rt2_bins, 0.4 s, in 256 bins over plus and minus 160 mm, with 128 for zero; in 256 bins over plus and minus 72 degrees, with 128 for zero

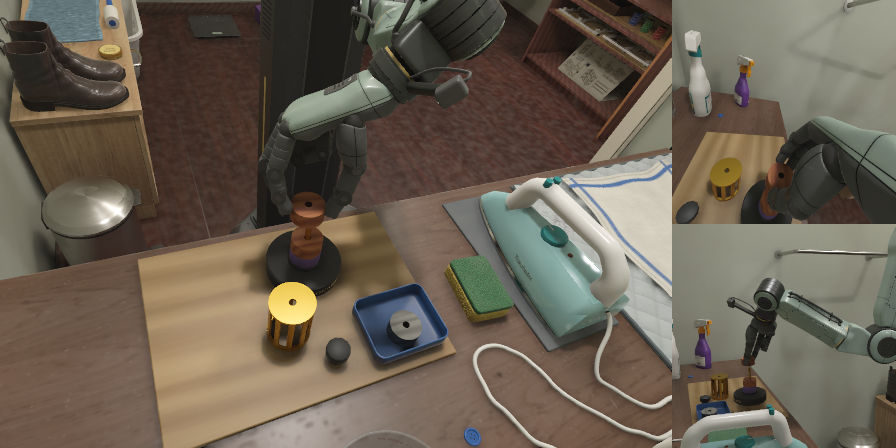R 425 -329 154, 25 -18 -95, -59 -81 0, 37, tips 20 28 149, 31 84 150, 8 83 150, -13 52 67. Camera 727 -541 532, -50 44 -74, 51 85 15

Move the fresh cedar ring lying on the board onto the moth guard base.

0 128 133 129 128 128 128 207 128 128 128 128 128 128 128 128 128 128 128 128
